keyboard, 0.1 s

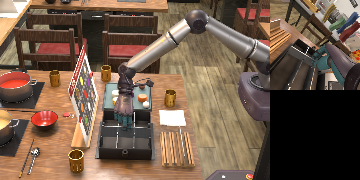R -7 953 1210, -4 99 -12, -1 -12 -99, 0, tips 14 39 123, 23 53 125, 6 53 124, -10 43 56, -22 42 51. Base. Camera 1060, 2 54 84, 100 -3 0

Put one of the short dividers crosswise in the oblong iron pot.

-
